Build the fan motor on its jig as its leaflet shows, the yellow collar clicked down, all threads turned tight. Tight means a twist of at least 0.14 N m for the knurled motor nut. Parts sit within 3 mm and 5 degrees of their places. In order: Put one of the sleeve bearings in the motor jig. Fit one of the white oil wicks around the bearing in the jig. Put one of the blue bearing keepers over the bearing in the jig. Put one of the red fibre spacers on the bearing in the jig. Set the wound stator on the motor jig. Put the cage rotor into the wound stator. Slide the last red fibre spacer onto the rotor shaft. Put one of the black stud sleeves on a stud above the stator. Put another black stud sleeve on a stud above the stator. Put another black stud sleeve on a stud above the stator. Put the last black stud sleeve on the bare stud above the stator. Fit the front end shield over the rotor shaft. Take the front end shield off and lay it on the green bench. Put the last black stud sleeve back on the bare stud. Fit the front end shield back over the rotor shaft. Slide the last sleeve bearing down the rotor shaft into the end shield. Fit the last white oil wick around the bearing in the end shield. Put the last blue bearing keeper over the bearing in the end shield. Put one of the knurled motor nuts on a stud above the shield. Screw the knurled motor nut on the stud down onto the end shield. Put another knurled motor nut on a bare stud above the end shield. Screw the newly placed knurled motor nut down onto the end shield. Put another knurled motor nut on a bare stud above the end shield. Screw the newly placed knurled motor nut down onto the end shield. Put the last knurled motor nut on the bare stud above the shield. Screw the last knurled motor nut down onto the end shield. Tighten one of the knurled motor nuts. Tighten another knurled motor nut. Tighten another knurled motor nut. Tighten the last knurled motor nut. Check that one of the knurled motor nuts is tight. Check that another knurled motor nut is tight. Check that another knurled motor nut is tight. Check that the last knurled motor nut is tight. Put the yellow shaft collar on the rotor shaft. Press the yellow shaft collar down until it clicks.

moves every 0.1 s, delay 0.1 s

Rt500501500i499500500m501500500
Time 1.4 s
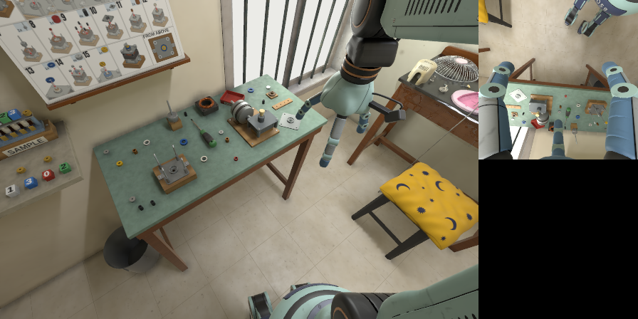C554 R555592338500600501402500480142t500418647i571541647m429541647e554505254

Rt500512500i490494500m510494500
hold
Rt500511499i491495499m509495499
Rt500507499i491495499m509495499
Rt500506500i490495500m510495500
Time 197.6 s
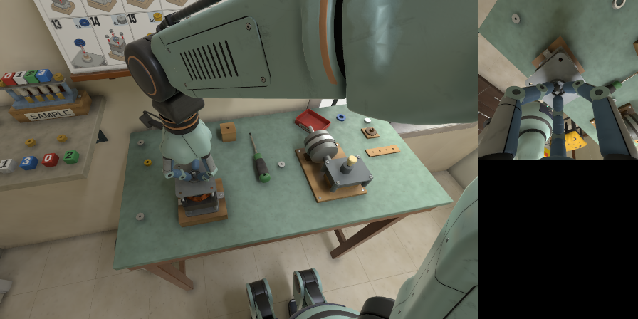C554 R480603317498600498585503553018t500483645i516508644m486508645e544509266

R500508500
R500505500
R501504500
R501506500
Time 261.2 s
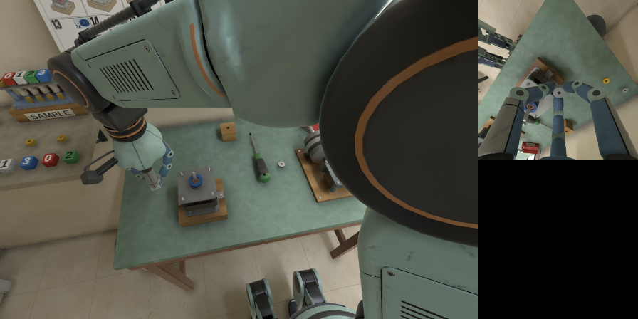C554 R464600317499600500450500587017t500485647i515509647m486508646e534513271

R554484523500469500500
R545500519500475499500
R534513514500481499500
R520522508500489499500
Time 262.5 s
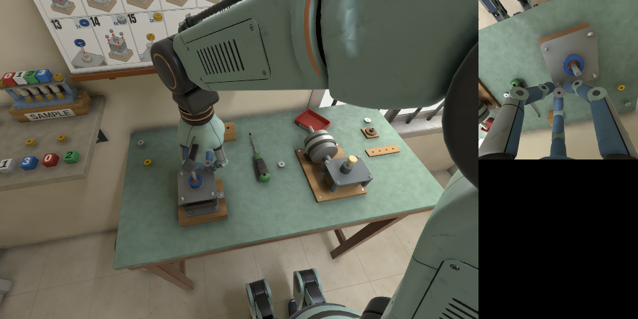C554 R486607326500600500419500559017t500485647i515509647m486508646e542511270

R500505500
R500505500
R500504500500505500500
R500504499501512500500
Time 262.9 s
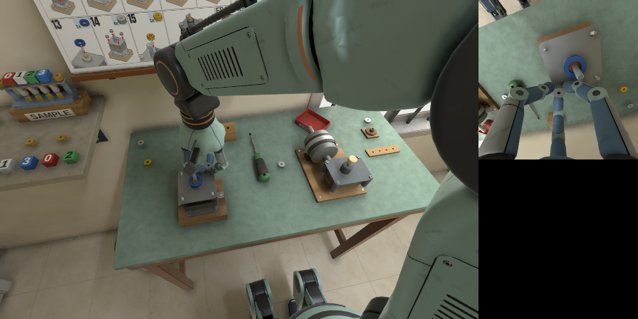C554 R486609327500600500420500560017t500484647i515509647m485509647e541511270

R500503499501526500500
R500502500500539501500
R500501500500548500500
R500501500500548500500
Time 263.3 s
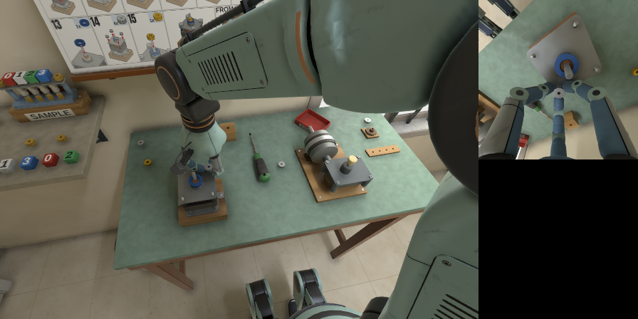C554 R486610327500600500454500589017t500485647i515508646m486510647e541511270

R500501500500537500500
R500500500500524500500
R500500500500512500500
R500500500500504500500
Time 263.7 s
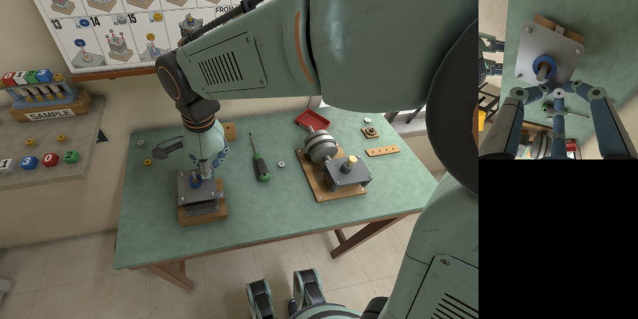C554 R486610326500600500500500600017t500485646i515508646m486510647e541511270

Ri496500499m502496499
hold
Rt500501500i497500499m502497499
Ri499500500m501500500
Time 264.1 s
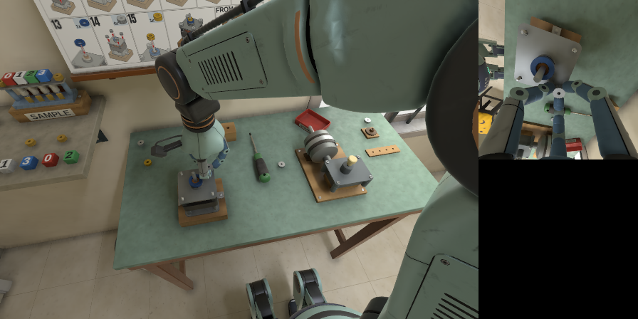C554 R486610326500600500502500600017t500485647i515508647m486509647e541511270

R501499500t500499500i501500500m499501500
R501494500t500497500i503501500m497502500
R500490500
R499489500
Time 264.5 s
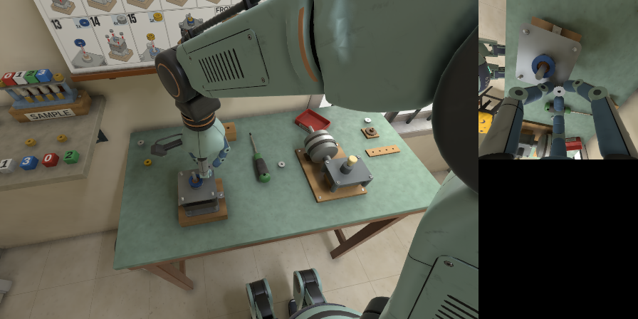C554 R486608326500600500502500600022t500482647i517509647m484511647e542511269

R500492500500499500500t500506500i495498500m504496500
R500496501500494500500t500506500i495499500m504496500
R500499501500488500500t500506500i495498500m504496500
R500500500500484500500t500506500i495498500m505497500
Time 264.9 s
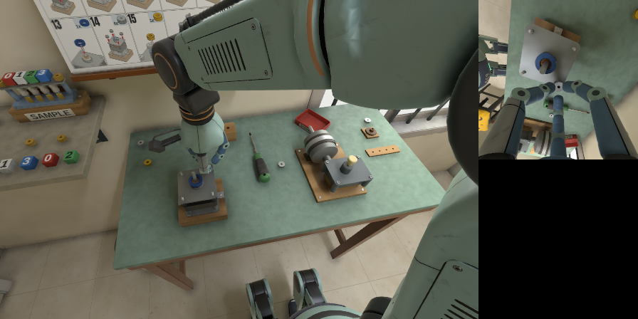C554 R486605327500600500493500600013t500487647i514508647m487508647e543511269

R500500500500484500500t500506500i495498500m505497500
R500500500500484500500t500506500i495497500m505497500
R500501500500484500500t500505500i495497500m505497500
R500500500500484500500i495497500m505497500
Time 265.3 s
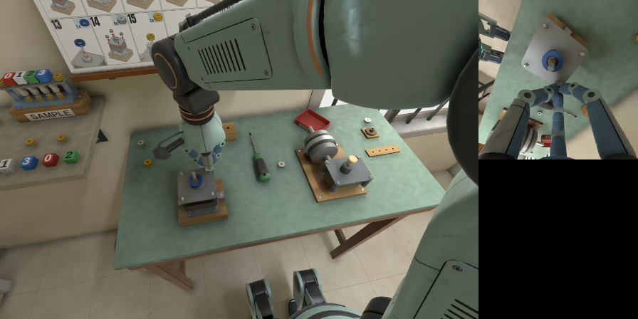C554 R486606327500600500469500595002t500493647i509505647m492505647e543511269

R500500500500485500500i495497499m505497499
R500500500500485500500t500506497i494496497m507496496
R500501500500484500500t500505497i495497497m506496496
R500503500500484500500
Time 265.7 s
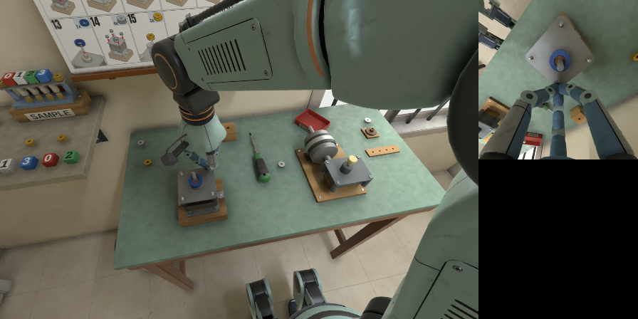C554 R486606327500600500448500585000t500494648i507504648m493504648e543511269

R500506500500489500500t500505497i494497496m506496496
R500508500500513500500t500506497
R500508500500539500500i494497497
R500508500500551500500t500508496i491494495m510494495
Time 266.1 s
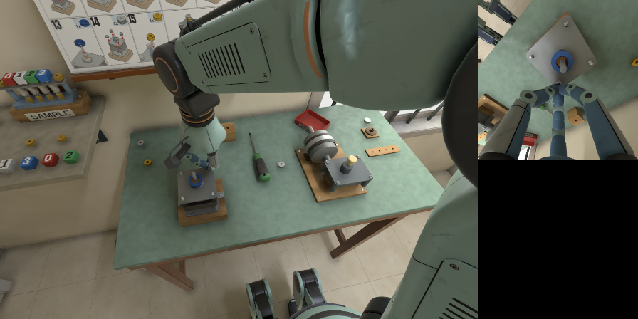C554 R486607327499600501463499593000t500494647i507504647m494505647e542511270

R500508500499554499500t500511494i487492492m513492492
R500508500499554499500
R500508500500553500500t500511495
R500508500501554500500
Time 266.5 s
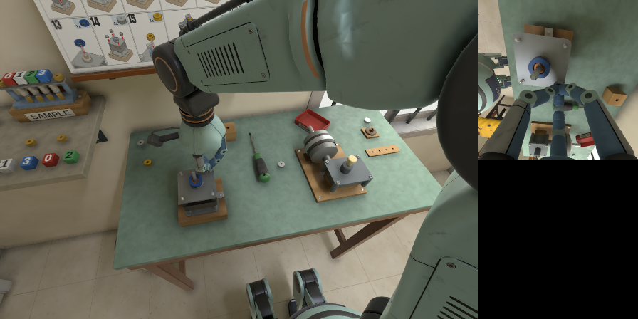C554 R486607327500600500539500592000t500495647i507504647m494505647e542511270

R500508500500554499500
R500508501500554499500
R500508501500554500500
R501508501500554500500
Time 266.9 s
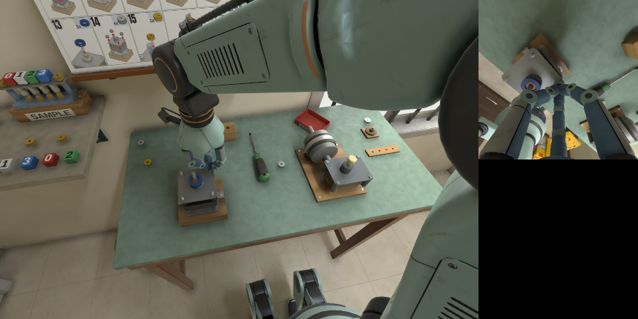C554 R485607327499600500593501537000t500495647i506504647m494505647e542511270

R501507501500555499500
R501506501500555499500
R501503501500546499500
R502501500500507499500
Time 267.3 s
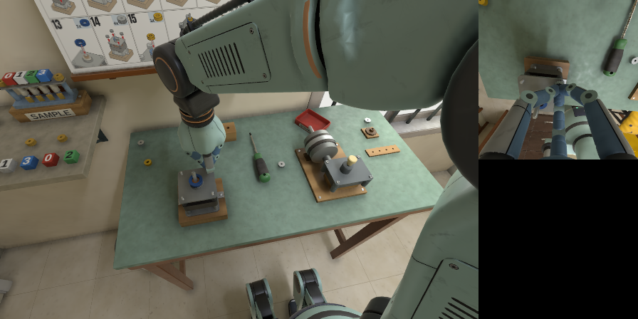C554 R485607327499600500593501464000t500495647i506504647m494505647e542511270

R501499500500467499500
R501499500500446500500
R500499500500442500500
R500499500500441500500
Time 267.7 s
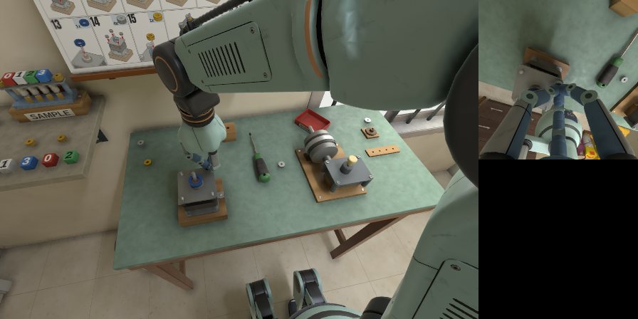C554 R486606327500600500596500529000t500495647i506504647m494505647e542511269

R500500500499441500500
R500500500499441500500
R500500500500441500500
R500500500500441500500
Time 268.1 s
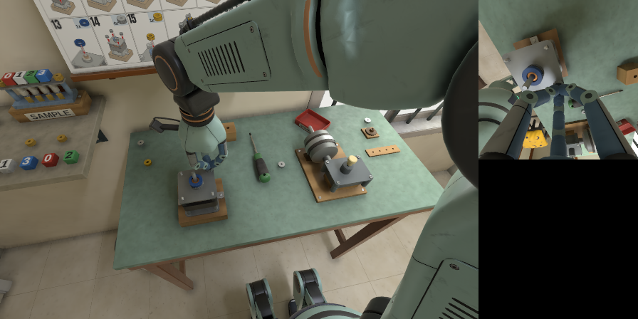C554 R486606327500600500539500592000t500495647i506504647m494505647e542511269

R500500500500441500500t500504497i495497497m505496497
R500500500499441500500
R500500500499441500500
R500500500500441500500t500504498i495497497m505497497
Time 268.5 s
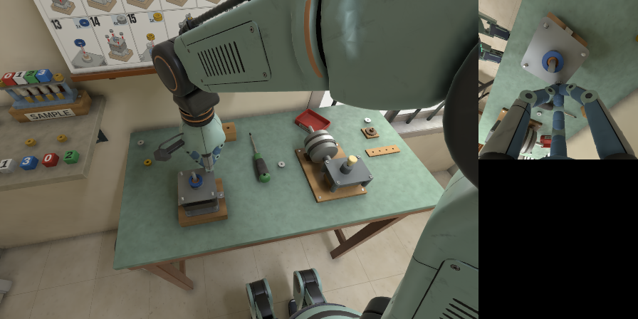C554 R486606326500600500454500589000t500494647i507505647m494505647e542511269

R500500500500441500500
R500500500499441500500
R500500500499441500500
R500500500500440500500
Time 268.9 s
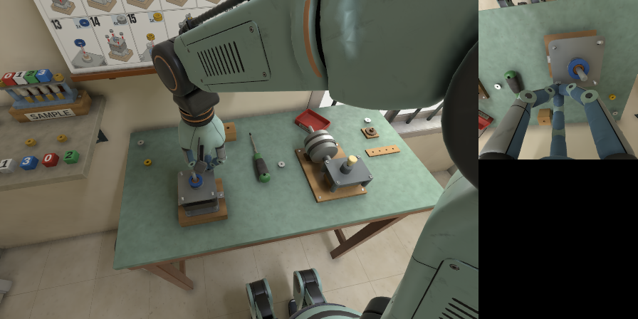C554 R486606326500600500402500521000t500494647i507505647m494505647e542511269

R500500500500441501500
R500500500500441500500
R500500500500441500500
R500500500500440500500
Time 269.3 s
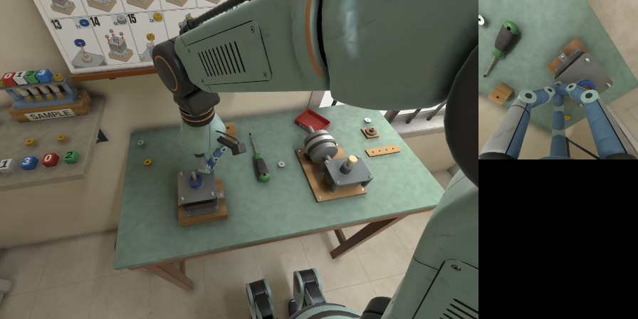C554 R486606326500600500422500437000t500494647i507505647m494505647e542511269

R500500500500441500500
R500500500500441500500
R500501500499445500500
R500501500499465500500
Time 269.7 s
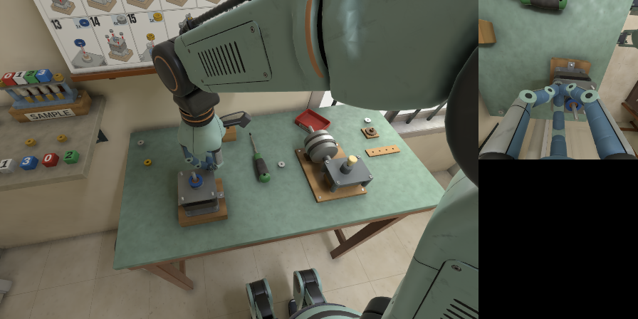C554 R486606327500600500496500400000t500494647i507505647m494505647e542511269

R500500500500487500500i495498497
hold
Rt500504497
R500500500500496500500t500503498
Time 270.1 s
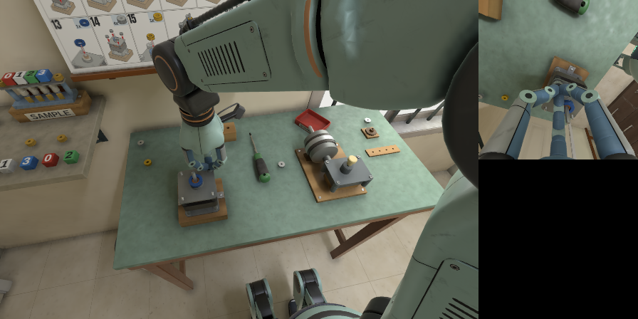C554 R486606327500600500508500400000t500494647i507505647m494505647e542511269

R500502500500476500500
R500504500500462500500m505498497
R500506500500492500500
R500507500500534500500t500505498i494496497m506497497
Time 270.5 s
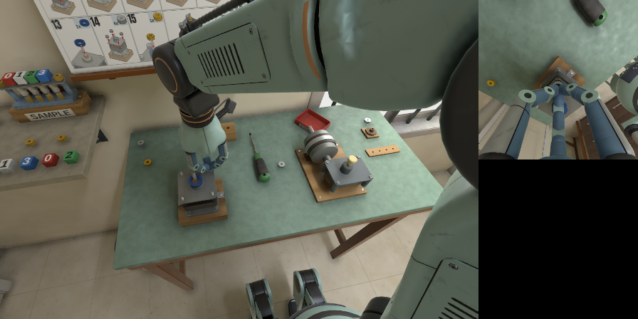C554 R486607327500600500534500406000t500494646i507505646m494505646e542511269

R500507500500555500500t500509496i489494494m510494494
R500507500500560500500t500510495i488493493m512492493
R500507500499561499500
R500507499499561499500t500508497i491494496m509494496
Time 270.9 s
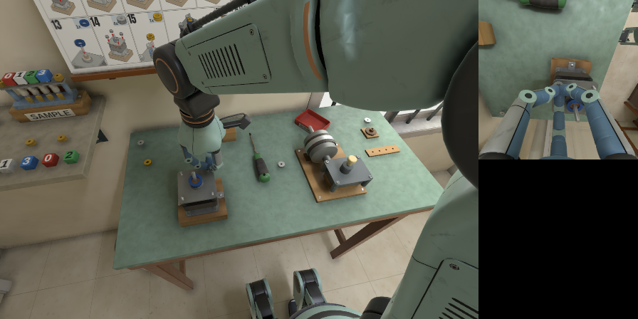C554 R485607327499600501454500411000t500495646i507505646m494505646e542511270

R501507499500561500500i490494495m510493495
R501507499500560500500t500509496i489493494m511492494
R500508500499561500500t500510495i488492493m512491493
R500508500499561499500
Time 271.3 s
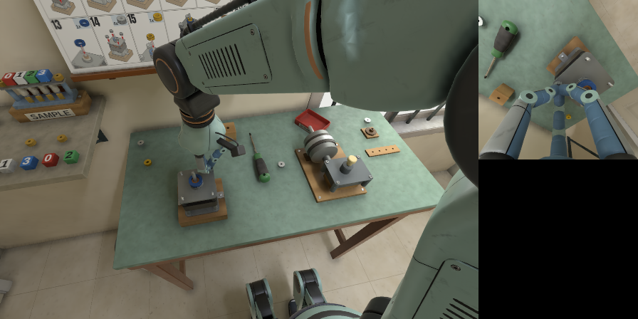C554 R486607327499600501402499480000t500495647i507505647m495505647e542511269

R500508499499560499500
R500508499499560500500
R500508500500561500500
R500508500500561499500
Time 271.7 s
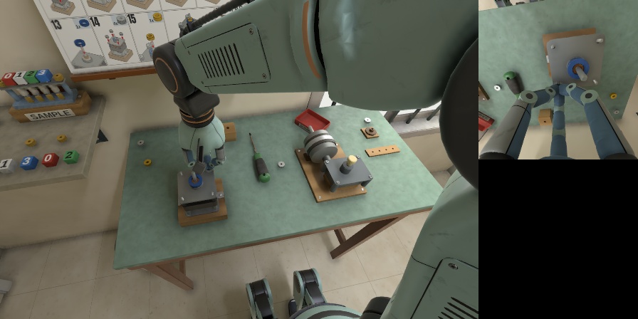C554 R485607327499600501422499563000t500495647i507504647m495505647e542511270

R500508500499560500500
R500508500499560500500
R500508500500560500500
R500508500500560499500
